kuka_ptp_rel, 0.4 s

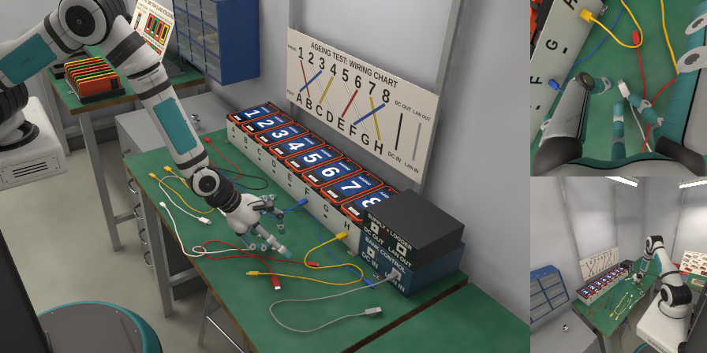R joints 43 50 108 142 21 21, 565 -391 49, 59 -25 -76, -70 30 -64, 32, tips 0 -24 147, 113 -37 129, 14 20 147, -14 19 147, -113 -37 129. Torso joints 737. Base. Camera 83 -1174 861, 42 71 -57, 86 -51 -1

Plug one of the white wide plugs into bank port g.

PTP_REL {A1 -0.90, A2 2.54, A3 -1.23, A4 6.01, A5 0.50, A6 -4.06}
